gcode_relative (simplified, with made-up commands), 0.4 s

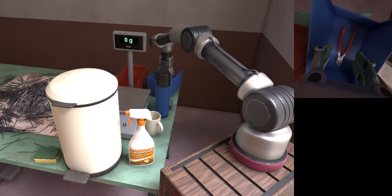R 1025 -247 95, 1 -1 -100, -88 -48 -1, 68. Camera -8 550 728, 72 -46 -52, -53 -85 1

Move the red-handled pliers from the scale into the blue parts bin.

G91 G1 X-5.7 Y10.3 Z67.3
